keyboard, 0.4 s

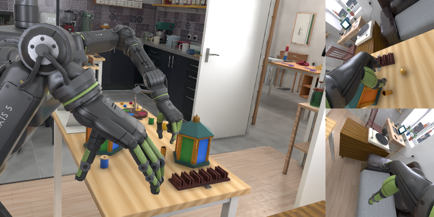R -46 253 443, 0 100 0, 100 0 4, 96, tips 15 -12 123, 21 106 124, 4 106 125, -13 107 122, -28 104 102. L 57 422 1045, 0 100 0, -74 0 67, 24, tips 15 -19 124, 15 -73 125, 6 -43 74, -10 -41 66, -21 -39 59. Base. Camera 1356, 3 29 96, 99 -10 0

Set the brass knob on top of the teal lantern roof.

L> a31 f61 s32 q1 x6 thumb 0 -4 0 index 0 0 1 middle 0 0 2 ring 0 1 0 little 0 1 0
